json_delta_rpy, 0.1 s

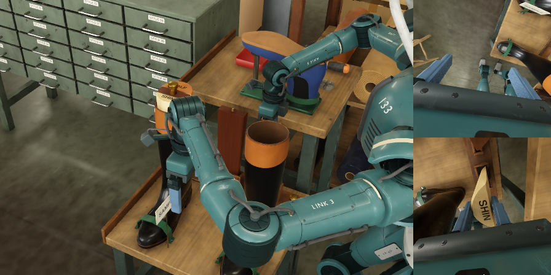R 441 -269 788, 0 0 -100, -8 -100 0, 36. L 475 245 977, 0 0 -100, 0 -100 0, 110. Base. Camera 100 1016 1801, 31 -72 -62, -92 -40 1

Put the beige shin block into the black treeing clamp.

{"right": {"grip": 0.00}}
